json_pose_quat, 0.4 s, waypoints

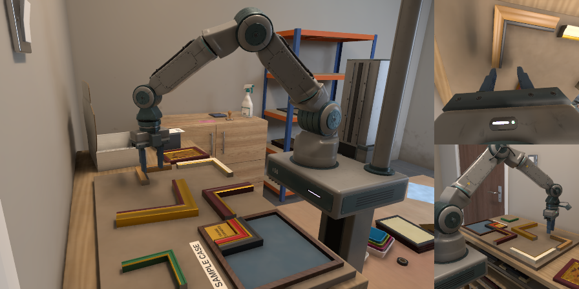R 598 -141 77, -1 0 -100, -97 -23 1, 46. Base. Camera 758 713 404, -39 -87 -28, -91 41 2
{"arm": {"position": [0.598, -0.141, 0.077], "rotation": [0.004, 0.785, -0.619, -0.005], "gripper": 0.046}, "base": [0.000, 0.000, 0.000]}

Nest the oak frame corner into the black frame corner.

{"arm": {"position": [0.618, -0.213, 0.076], "rotation": [0.004, 0.706, -0.708, 0.000]}}
